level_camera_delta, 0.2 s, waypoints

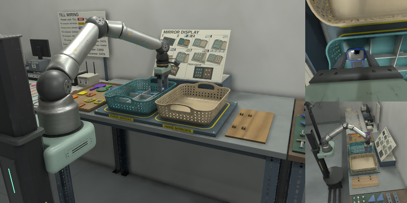R 42 417 1399, 0 100 0, -48 0 -88, 59. Base. Camera 479, -1 33 94, 100 4 0

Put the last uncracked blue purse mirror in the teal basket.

R500511500500500500495 B500500500
